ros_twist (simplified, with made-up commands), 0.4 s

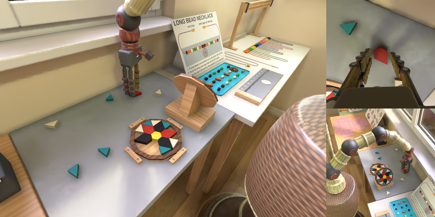R 618 386 797, 0 1 -100, 71 -70 0, 49. Camera 7 527 1202, 69 -33 -64, -39 -92 5

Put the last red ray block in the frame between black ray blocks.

twist: {linear: {x: 0.001, y: -0.001, z: -0.015}, angular: {x: 0.00, y: 0.00, z: 0.00}}
gripper: {position: 0.049}
